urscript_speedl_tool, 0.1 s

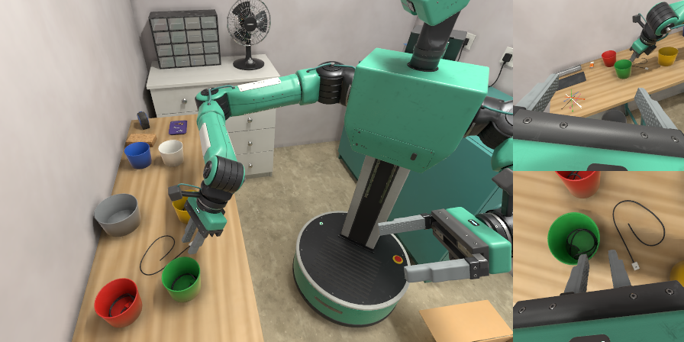R -162 584 412, -44 86 -26, -55 -3 83, 29. L 220 370 253, -96 27 0, 11 38 92, 110. Camera 693, 0 65 76, 100 0 0

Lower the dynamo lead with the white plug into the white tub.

speedl(in_tool([-0.091, 0.072, 0.007, -0.26, 0.47, 0.43]), a=5) # right
rq_move(188) # right
speedl(in_tool([0.000, 0.000, 0.000, 0.00, 0.00, 0.00]), a=5) # left
rq_move(0) # left
